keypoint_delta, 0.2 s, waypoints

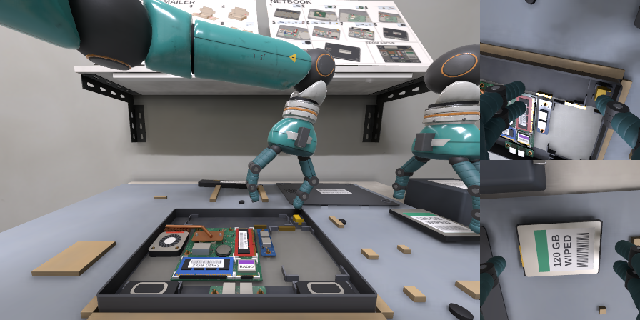R 362 124 284, 0 100 0, 0 0 -100, 114, tips 0 -66 145, 12 65 147, -12 65 147. L 71 111 298, -24 97 -2, 97 24 9, 73, tips 0 46 146, 12 -44 147, -12 -44 147. Base. Head 0 8. Camera 978, 0 14 99, 100 0 0

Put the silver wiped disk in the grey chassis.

R501513499500500495500500504t500500500i500500500m500500500 L480499504505498502512506502t500500499i500500500m500500500 B500500500
